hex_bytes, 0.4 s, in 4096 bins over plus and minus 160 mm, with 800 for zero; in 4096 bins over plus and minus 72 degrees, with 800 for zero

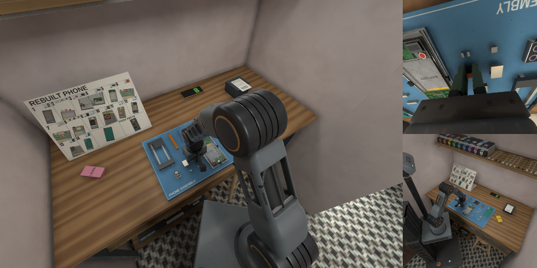R -29 665 362, 0 100 0, -86 0 -52, 13. Base. Head 10 53. Camera 696, 0 80 61, 100 0 0

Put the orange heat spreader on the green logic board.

7E87D875E800800800E6D800800800800800
